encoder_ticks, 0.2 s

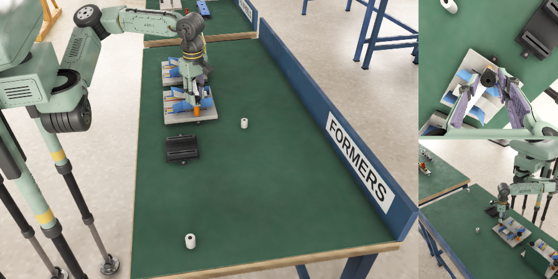R joints -81 112 78 115 -114 -91 -156, 620 131 98, 0 0 -100, -87 -49 0, 38. Torso joints 615. Base. Camera 478 -838 687, 14 77 -63, 98 -21 -4
1128,3318,2935,3362,746,1015,271,38,615,0,0,2048

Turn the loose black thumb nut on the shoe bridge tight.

1125,3331,2942,3362,738,1026,174,38,615,0,0,2048
